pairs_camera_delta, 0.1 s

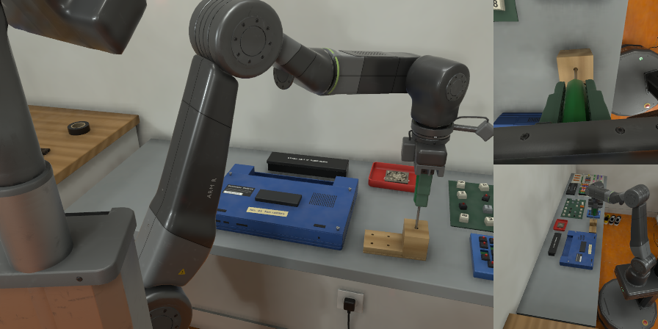R 330 59 885, 4 88 47, -25 47 -85, 24. Base. Camera 1438, -5 -88 -47

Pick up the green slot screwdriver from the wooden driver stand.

position x=-1 y=-21 z=-11 rotation rx=-0.3 ry=+0.3 rz=-0.3 grip=-24 | base forward=+0 left=+0 turn_left=+0.0
